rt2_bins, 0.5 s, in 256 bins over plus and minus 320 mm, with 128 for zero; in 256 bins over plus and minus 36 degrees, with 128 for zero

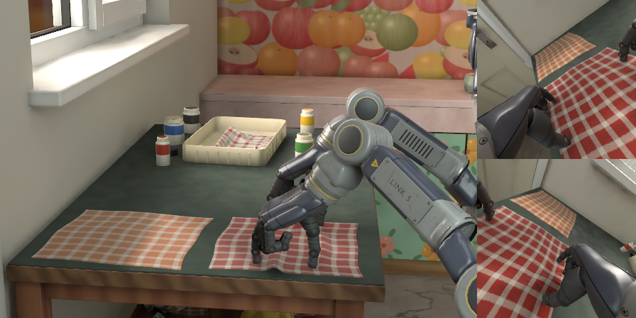R 442 -88 795, 2 13 -99, 100 -3 2, 48, tips 15 4 125, 15 90 125, 6 44 74, -10 40 66, -22 39 59. L 448 113 796, 0 -13 -99, -100 3 -1, 49, tips 15 -3 125, 15 -91 126, 6 -44 74, -10 -41 66, -22 -39 60. Base. Camera 370 1291 1278, 12 -96 -26, -99 -13 0

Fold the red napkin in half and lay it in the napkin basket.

0 128 128 127 128 128 128 125 128 128 128 128 128 128 128 128 128 128 128 128 128 128 128 128 128 127 128 128 128 122 128 128 128 128 128 128 128 128 128 128 128 128 128 128 128 128 128 128
